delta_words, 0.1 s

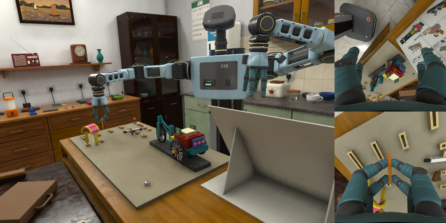R -380 300 1153, 0 100 0, 97 0 25, 0, tips 19 -9 130, 19 7 131, -19 8 131, -19 -8 131. L 300 123 764, -8 100 1, -18 0 -98, 112, tips 19 66 131, 19 -66 131, -19 -66 131, -19 66 131. Base. Camera 404, -1 23 97, 100 6 0

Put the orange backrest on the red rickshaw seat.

R right 32 up 52 near 28 cw 7 tipright 1t500515492i500476485m500476486r500524486 L right 0t500500500i500500500m500500500r500500500 B500500500
